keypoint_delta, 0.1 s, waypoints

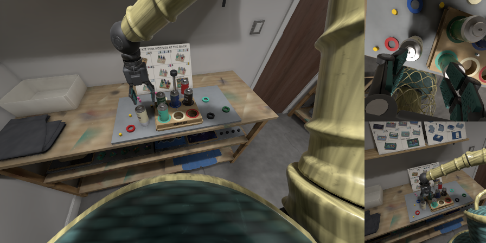R -175 353 445, 0 100 1, 98 0 22, 68. Camera 1378, 0 76 65, 100 0 0

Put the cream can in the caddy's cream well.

R478506499500500502500500503
